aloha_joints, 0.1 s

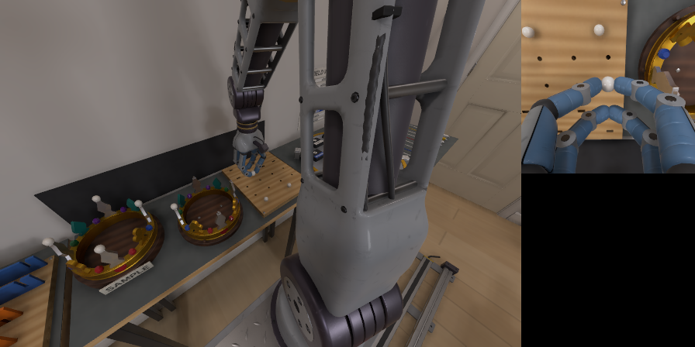R joints 16 10 125 -1 45 -106, 695 -116 107, 0 -1 -100, 0 100 -1, 11, tips 18 -13 146, 18 14 146, -18 6 146, -18 -5 147. Torso joints 344. Camera 301 139 487, 60 -46 -65, -61 -79 0
[0.285, 0.178, 2.181, -0.009, 0.780, -1.853, 0.08, 0.018, -0.013, 0.146, 0.018, 0.014, 0.146, -0.018, 0.006, 0.146, -0.018, -0.005, 0.147, 0.344]

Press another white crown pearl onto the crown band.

[0.147, 0.207, 2.107, 0.001, 0.828, -1.722, 0.00, 0.018, -0.003, 0.141, 0.018, -0.001, 0.140, -0.018, -0.012, 0.138, -0.018, 0.012, 0.138, 0.344]
